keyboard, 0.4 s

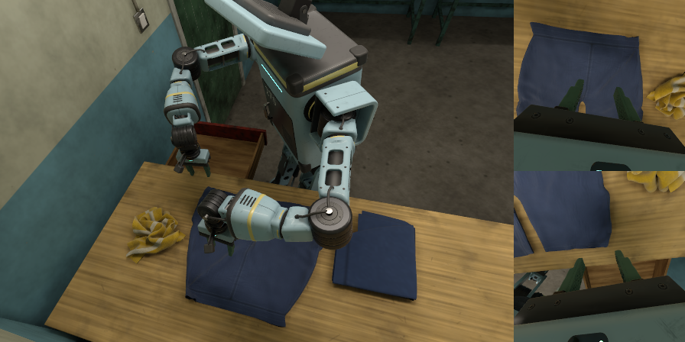R -310 900 670, 0 100 0, -99 0 16, 56. L -198 882 352, -8 98 -18, -93 -1 37, 56. Base. Camera 1893, -8 80 59, 100 10 0

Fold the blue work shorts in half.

R> a8 f35 w5 e3 x6 L> a59 f42 s5 k1 q2 x5
